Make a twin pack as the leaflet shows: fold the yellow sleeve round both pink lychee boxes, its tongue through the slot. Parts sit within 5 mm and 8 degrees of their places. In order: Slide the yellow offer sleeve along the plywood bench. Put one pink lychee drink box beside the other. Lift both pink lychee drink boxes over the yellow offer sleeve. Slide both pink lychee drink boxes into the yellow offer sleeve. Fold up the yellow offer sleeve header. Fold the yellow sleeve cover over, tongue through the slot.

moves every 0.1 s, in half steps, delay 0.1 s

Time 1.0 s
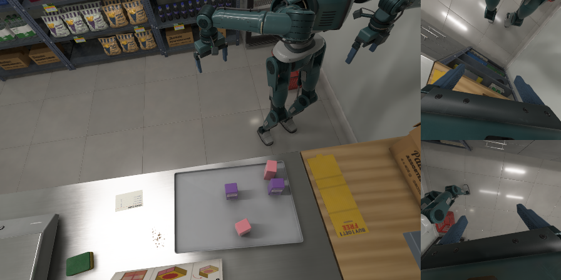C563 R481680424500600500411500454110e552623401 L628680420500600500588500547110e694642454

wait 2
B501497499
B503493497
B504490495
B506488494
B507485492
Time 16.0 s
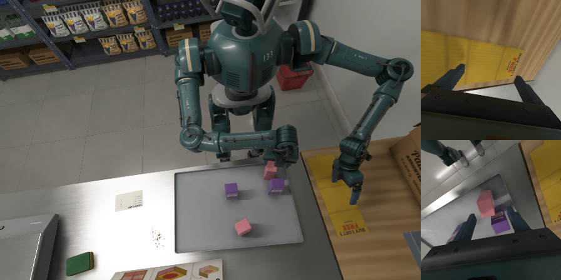C563 R538713322500600501598500482068e465673332 L604736298508587451514450414110e640667384

L504514508
L511510518504500500500
L528514543510500502500
L543518568514500503500
L551518580516500501500
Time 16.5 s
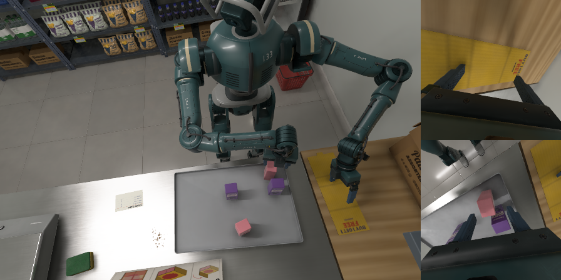C563 R538713322500600501598500482068e465673332 L605741302507588453515453413108e641668387

L553520584518500501500
L551520582518500503500
L551518582518502503500
L553518584518502501500
L549518578516500501500
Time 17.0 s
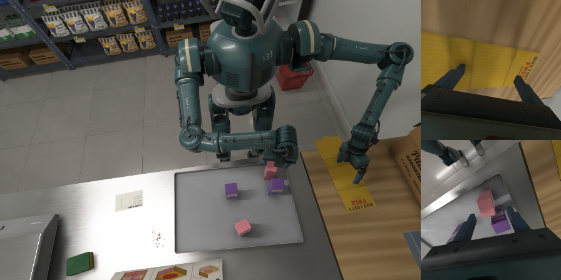C563 R538713322500600501598500482068e465673332 L618743323505594467516467407109e648665404

L534516555512500500500
L519508527508500500492
L512486488514500501500
L510464452520500503500e492492438
L505466422522502503500e482488405
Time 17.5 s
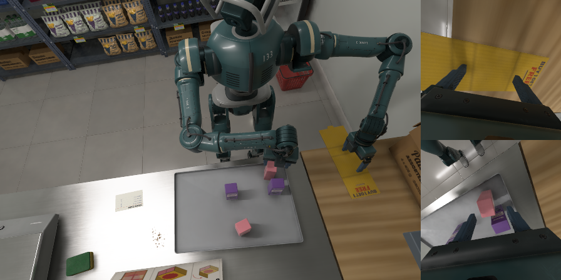C563 R538713322500600501598500482068e465673332 L626744333504598480517480404101e649664411

L506482404522502503500
L504492398522500505500
L504496406520500505500
L500496442
L501498482502500498500
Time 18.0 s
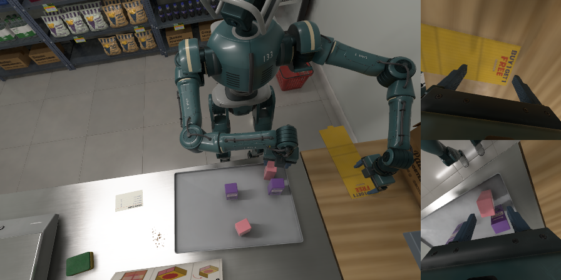C563 R538713322500600501598500482068e465673332 L628738308499600501516501401101e638664380

hold
hold
R500500500
hold
L502510502500498500500
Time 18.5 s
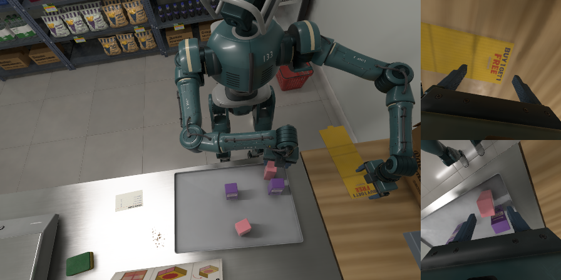C563 R538713322500600501598500482068e465673332 L628738306500600502516502401101e637664377

L506526506
L510536508500498500500
L512538506500496500500
L508536506
L502528504
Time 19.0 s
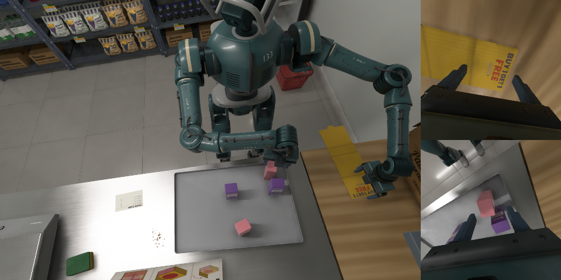C563 R538713322500600501598500482068e465673332 L630745307500600502518502402101e637667378

L500520502
L500514502
L500514502500500500492
L500514502
hold
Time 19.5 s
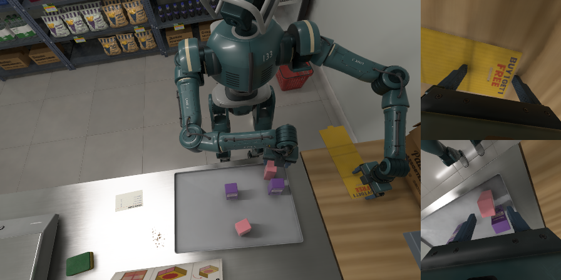C563 R538713322500600501598500482068e465673332 L630749308500600501519501402096e636669378

hold
L500514504500500500500
L500512504498500500500
L500510504494500500500
L500508506492500500500
L498510506492500500500
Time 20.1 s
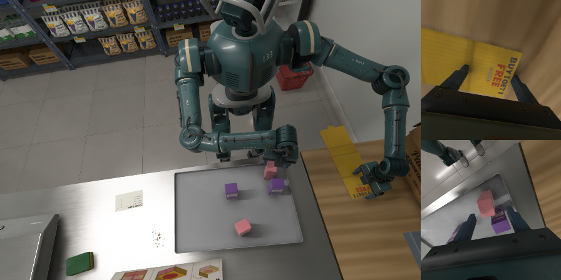C563 R538713322500600501598500482068e465673332 L630748308500600499519499402094e637669379

L500510504
hold
hold
L500512504500500500505
L500514502
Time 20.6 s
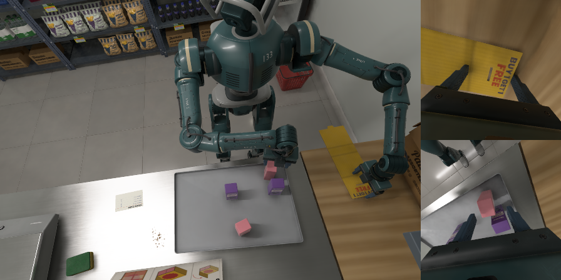C563 R538713322500600501598500482068e465673332 L630748308501600497519496402094e638668381

L502516504504498500500e494502488
L500518504508498500495e491500486
L500518504
hold
L500514504496500500500
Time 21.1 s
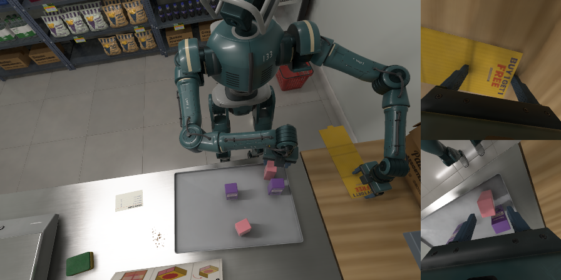C563 R538713322500600501598500482068e465673332 L630749308500600501519501402094e637668378

L500512506492500500500
L500510506488500498500
L500508506486500497500
L500506508480500497500
L500502508474500495500
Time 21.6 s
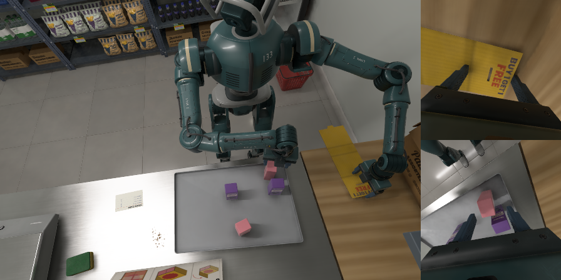C563 R538713322500600501598500482068e465673332 L630748308501600494519494402094e639667382

L500500510472500495500
L500500510470500495500
L502500510472500495500
L502500510474500495500
L502502510480500495500
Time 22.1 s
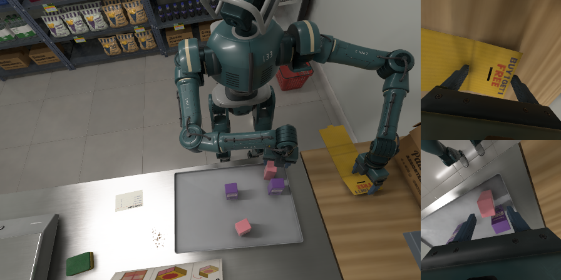C563 R538713322500600501598500482068e465673332 L629744309506595469518469407093e645666394

L502504508484500497500
L502504508490500498500
L502502506496500498517
L502494500
L502484496502500500500
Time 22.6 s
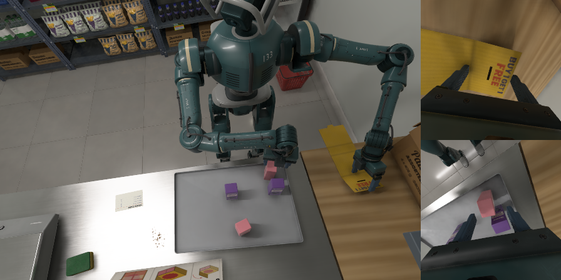C563 R538713322500600501598500482068e465673332 L629742310508590458517457411096e647666401

L502462496508500502500
L500440498514500503500
L498436504520500503500
L498442508520500505500e497478484
L500466506514500503500
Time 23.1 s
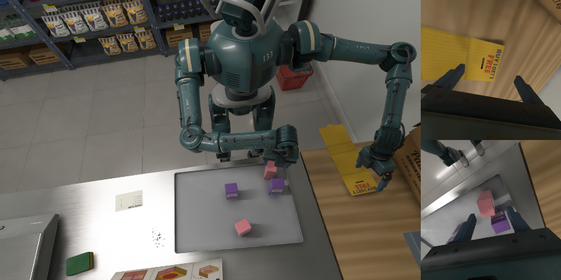C563 R538713322500600501598500482068e465673332 L629731310507594467518467407110e646663399

L500490502
hold
hold
R490522508500502500500
R481546513500504500500
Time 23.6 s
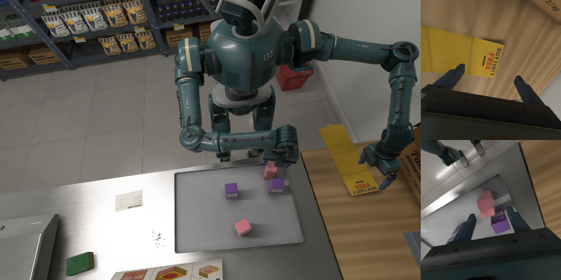C563 R538713322500600501598500482068e465673332 L629726311506596473518473406110e646661398

R486560509500504500500
R496562504500502500460
R500546500500500500460
R500524500500500500460
R500510500500500500466
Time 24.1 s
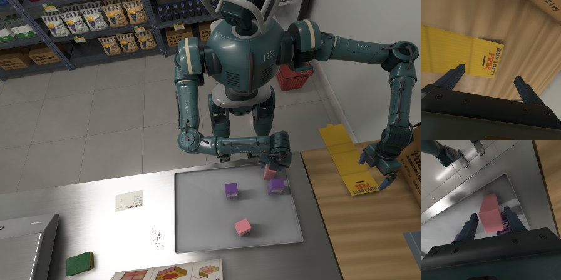C563 R535727324500600501598500480054e461680334 L629726311506596473518473406110e646661398

hold
R500500500
hold
R498496500
R492474500500504500500
R480454497500510500500
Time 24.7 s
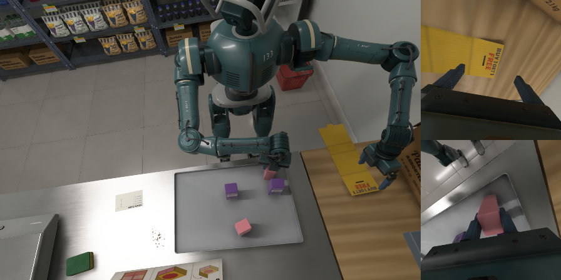C563 R535728324500600501598500480038e461681334 L629726311506596473518473406110e646661398

R456464494500518500500
R434486487500528500500
R437498474500532500500
R454500460500534500500
R470500449500534500500
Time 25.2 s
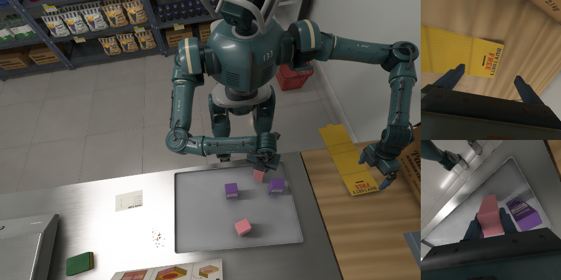C563 R523722320500600500592500460038e450679334 L629726311506596473518473406110e646661398

R480498439500532500500
R487498429500532500500
R493498426500534500500
R497498422498534500500
R499498420498532500500
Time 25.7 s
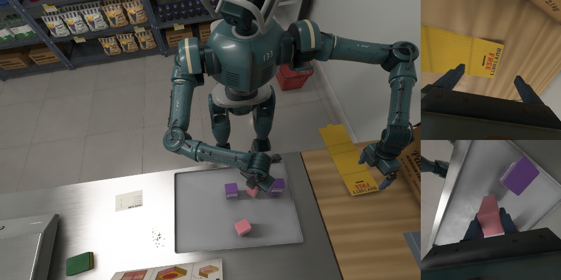C563 R517722303500600501574501433038e450678333 L629726311506596473518473406110e646661398

R501498422498532500500
R501496420498532500500
R501496418498532500500
R501498426498530500500
R502498456498520500500
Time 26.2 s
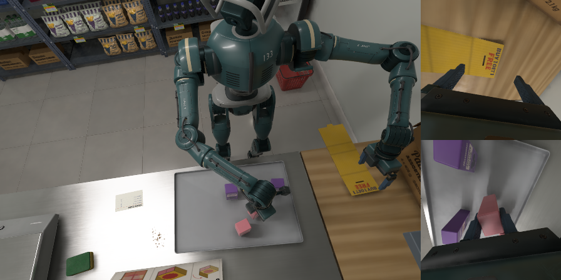C563 R517722281500600501550501413038e463673332 L629726311506596473518473406110e646661398

hold
R500498498
hold
hold
hold
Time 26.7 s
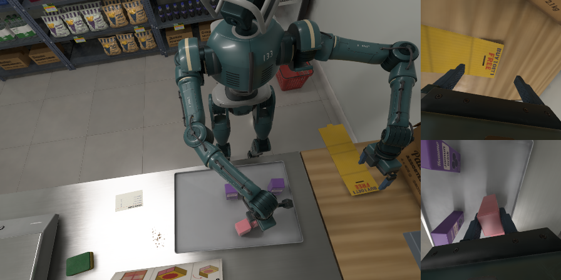C563 R517722275500600500542500409038e469670332 L629726311506596473518473406110e646661398

hold
R494512494
R488524488500498500500
R488528490
R494522494
R498512498
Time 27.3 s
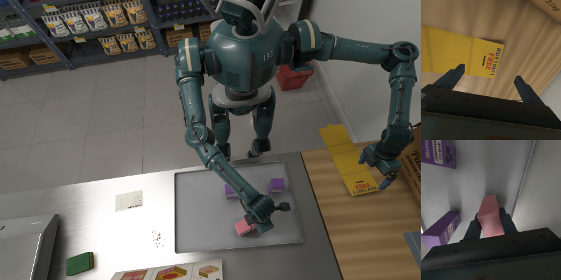C563 R516726273500600500542500409038e470672333 L629726311506596473518473406110e646661398

R500506500500500500518
hold
hold
hold
hold
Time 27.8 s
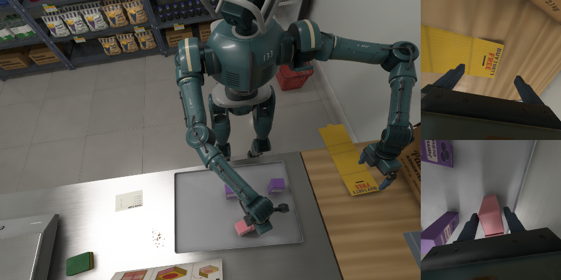C563 R515728273500600500542500409056e471673333 L629726311506596473518473406110e646661398

hold
R488474496500508500500
R476448489500518500500
R472436487500520500500
R476444489500526500540
R486466493500552498540
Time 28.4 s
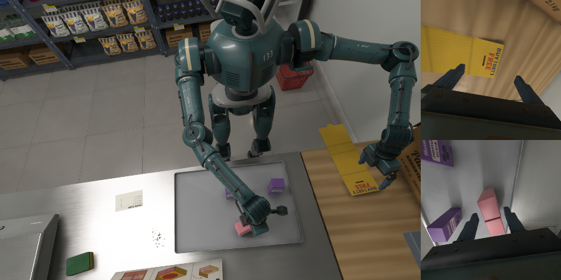C563 R511719271500600500533500406056e468668332 L629726311506596473518473406110e646661398

R496490498502578498540e496490500
R500500500502588498540
R500498500500590500535
R500500500500592500500
R500502500502592498500
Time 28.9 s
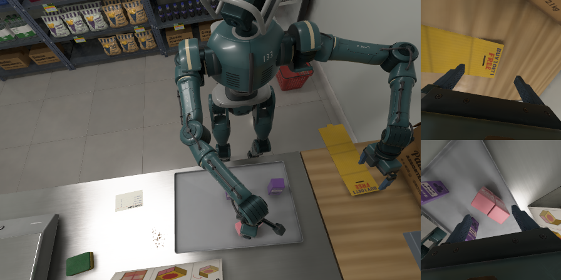C563 R510714270500600500464500407093e467666332 L629726311506596473518473406110e646661398

R500502500502592498500
R500500500500584498500
R500500502500552498500
R498500500500518500500
hold
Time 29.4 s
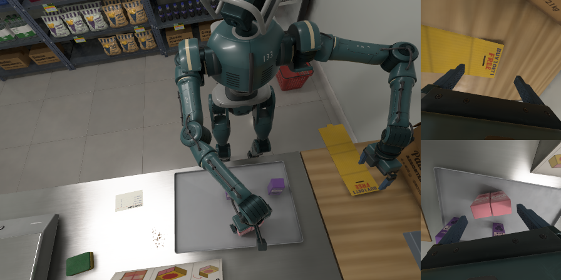C563 R510715270501600500410501457110e467668332 L629726311506596473518473406110e646661398

hold
R500522502500502500500
R500544502500504500500
R500554500
R500550498
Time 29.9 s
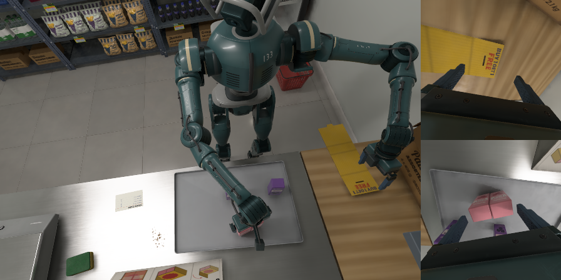C563 R509719270500600500409500459110e467670332 L629726311506596473518473406110e646661398

R500536500
R500520500500500500465
R500510500
hold
hold
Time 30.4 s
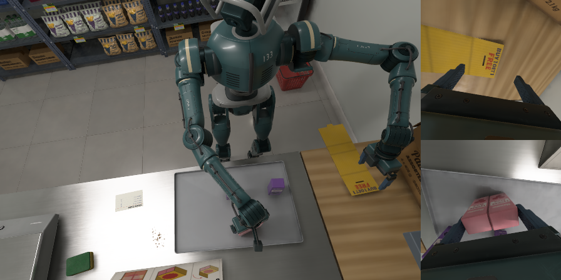C563 R509728270500600500409500460101e468674333 L629726311506596473518473406110e646661398

R500500500
hold
hold
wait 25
R502462502
R506426504498498496500e480466493
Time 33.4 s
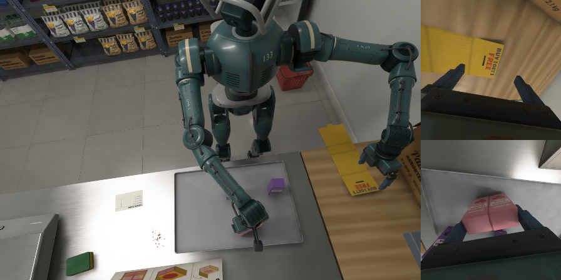C563 R509728270500600500409500459096e468674333 L629726311506596473518473406110e646661398

R518408513492490488500
R529414525489482480500
R537420531487480475500
R541426534485480475500
R546436540483478473500
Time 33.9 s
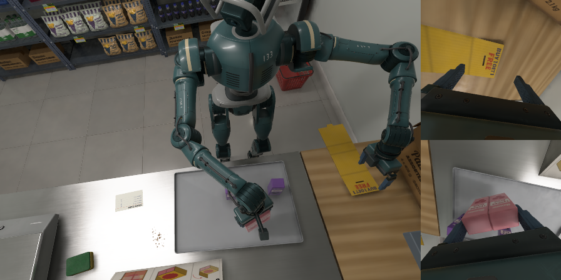C563 R515707275514599493414509449096e457670331 L629726311506596473518473406110e646661398

R550446544483478475500 L494496502500502502500
R554460548483480475500 L466478505506512510500
R558470552481480475500e478520505 L436458508511522518500
R562480558479480477500 L422448509513526521500
R564486563479480477500 L420446509515528521500e489482472
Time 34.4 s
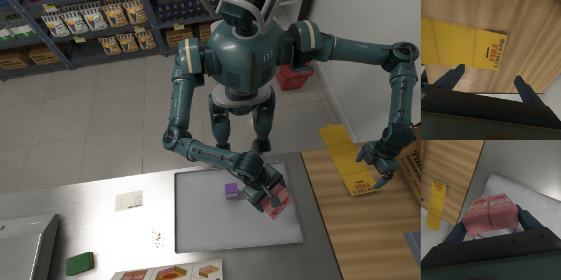C563 R528695286537591483428517433096e449674333 L624723312499597476514476404110e646660396

R566490563477480477500 L422448511515528523500e487480467
R566494563477482477500 L422446509513528523500
R566500565477482477500 L422446511513526521500
R566502565477480477500 L424446511515526521500
R562510560477482477500 L424446511515528523500
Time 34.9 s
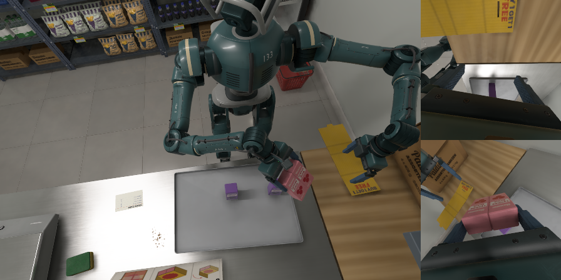C563 R548693305561574473447513416096e448684335 L600707314473596494489491401110e642656388

R560518558475484477500 L424446511515528523500
R558530556473484479500 L424446511515526523500
R550534552475486481500 L430450509513524521500e472486459
R529522533484492487500 L458470506508516512500
L486488503
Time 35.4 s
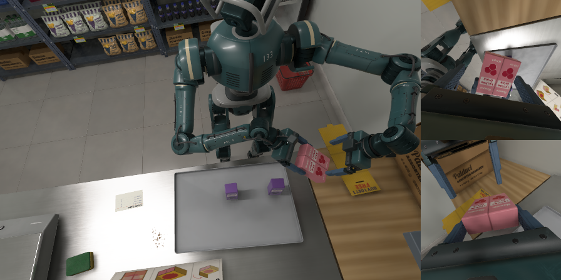C563 R563698319578554469461503408096e451698341 L580693317456589515467499406110e635653376

R500498500
hold
hold
hold
hold
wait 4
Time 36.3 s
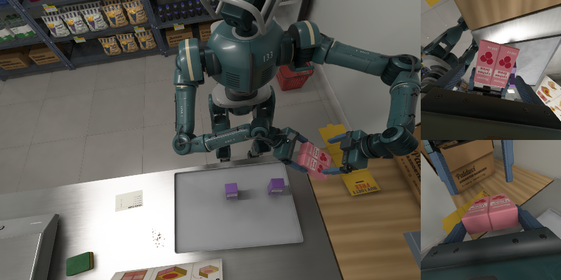C563 R565700322580551468463500407096e451700342 L577690317454587519463500407110e634653375

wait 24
L490520498
L482538495500498502500
L476546499
L478544503
L484532505
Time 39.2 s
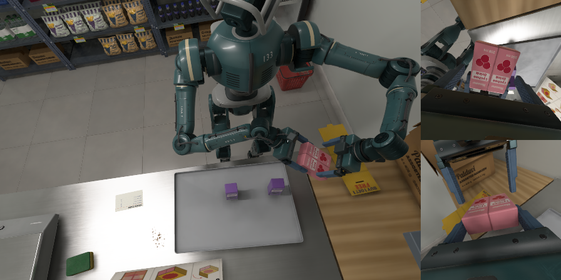C563 R565700322580551468463500407096e451700342 L573697317453586518463500407110e634656374

L490516504500500500465
L496506502
L498502500
hold
hold
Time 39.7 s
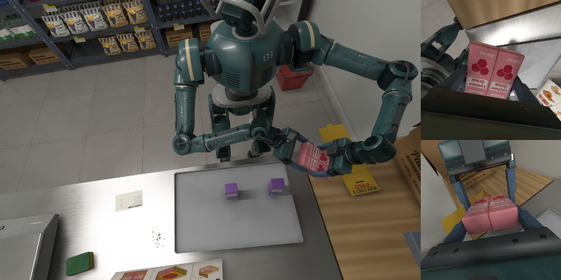C563 R565700322580551468463500407096e451700342 L571702317453586518463500407096e634658373

hold
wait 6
R500498502500500498514
hold
hold
hold
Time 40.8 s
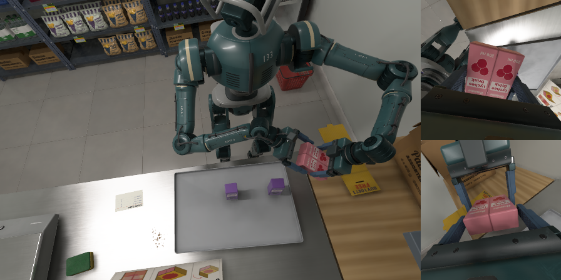C563 R565700322581550468463500407110e451700342 L571703318453586518463500407095e634658373

R494498502
R474486509
R453472518 L508502500500498498500
R443464524 L534518503500492494500
R439462528 L564534506498486488500e523498533
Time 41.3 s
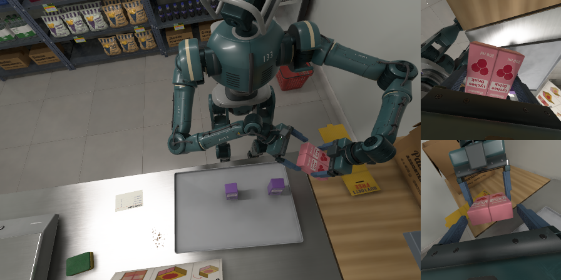C563 R558695325581550468463500407110e447699342 L572703317454587518465500407095e634658374

R439462528 L577542515499480482500
R443464524 L581540523499478478500
R467478515e470482501 L581542527499476476500
L581542527497474474500
R500500500 L581542527497474476500
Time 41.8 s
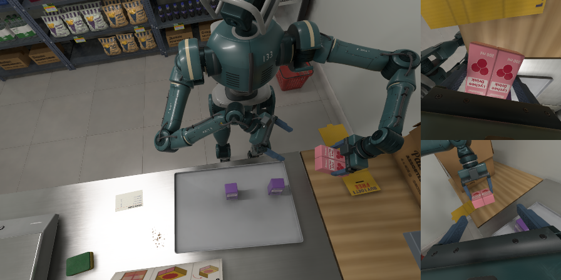C563 R545687330581550468463500407110e434695343 L594716323470595508485504401095e641659386

L581540527499476476500
L581540527499476476500
R500500500 L581540527497476476500
L581540529497476476500
L575534525499476478500
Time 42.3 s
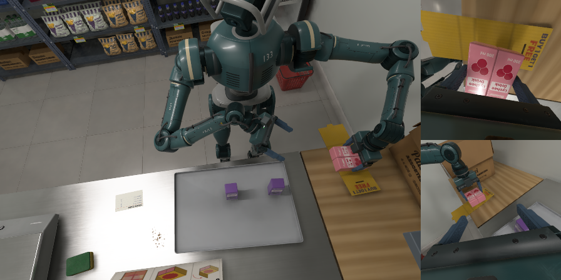C563 R545687330581550468463501407110e434694343 L615727330490599501507502400095e647661399

L542518514499486486500
L512502504
hold
L498496500
hold
hold
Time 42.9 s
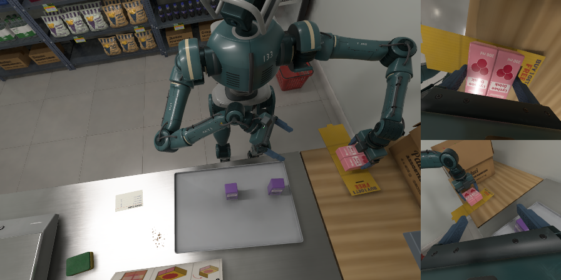C563 R545687330581550468463500407110e434694343 L625732333501600500518500402095e648662404

hold
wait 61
L500514500
L502532500
L502538502e498502490
L500534502500498500500
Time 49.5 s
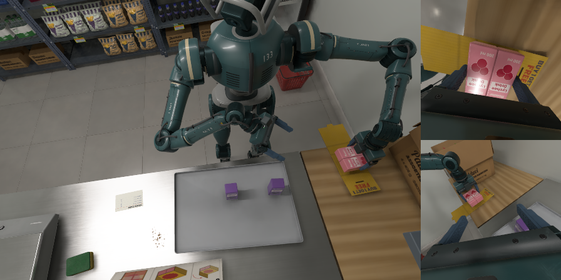C563 R545687330581550468463500407110e434694343 L625736333500600500518500402095e648663403

L500526500
L500522500
L500512500
L500504500500500500514
hold
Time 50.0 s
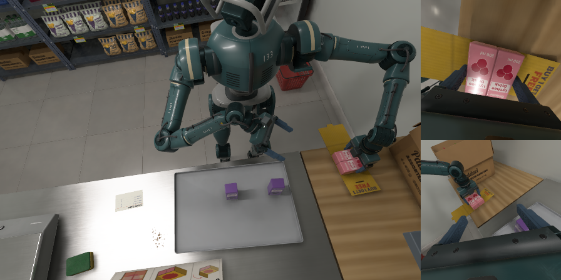C563 R545687330581550468463500407110e434694343 L626743333501600500519500402095e647663402

hold
hold
hold
hold
L498468500
L500440492502502500500
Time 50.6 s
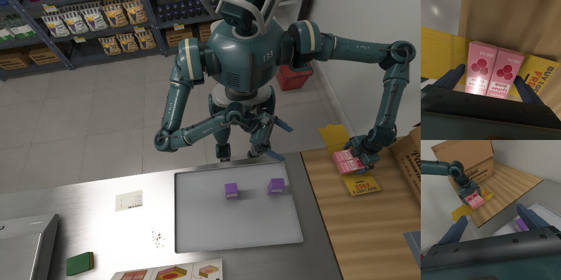C563 R545687330581550468463500407110e434694343 L626743333501600500519500402109e647664402

L508452460512502502500
L515480425522500505500
L515500413526500505500e453500382
L513510416526500505500e437506379
L510518436524500505500
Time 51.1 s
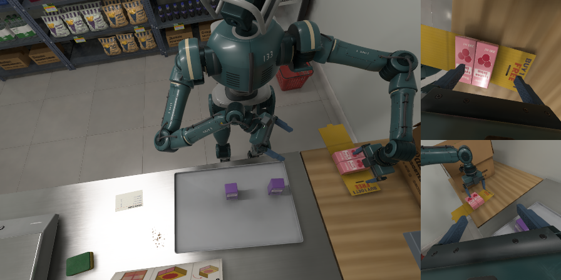C563 R545687330581550468463500407110e434694343 L628734322498599511518511402109e641662385

L508532458524500505500
L505538480524500503500
L502536496522500503500
L500524508514500501500
L497508518
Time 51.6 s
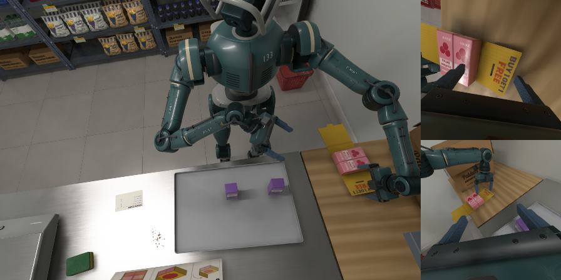C563 R545687330581550468463500407110e434694342 L630742310493593536517537409109e622670362

L497496520
L499490514
L498478510
L497468514498500500500
L497466520494500500500
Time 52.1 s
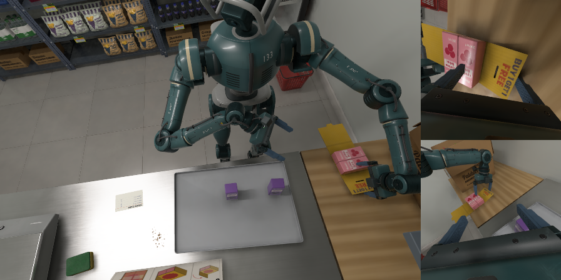C563 R545687330581550468463501407110e434694342 L629740313493592537517538409110e626669365

L497466526488500498500
L495468534480500495500
L492472540476500495500e555472580
L492476544474500497500e551478586
L492480548474500497500e541488588
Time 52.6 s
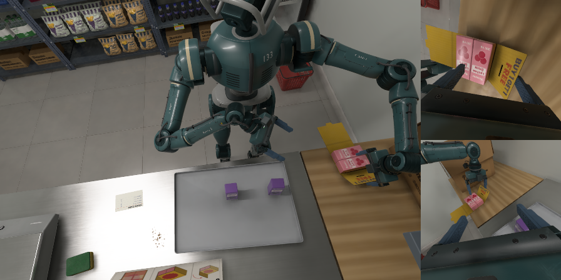C563 R545687330581550468463501407110e434694343 L628731321496597523518523405110e639662381

L490484546478500495500e533496581
L490488544482500497500e523500571
L493490536484500497500e516500559
L495492528486500497500e510498548
L493490528488500500500
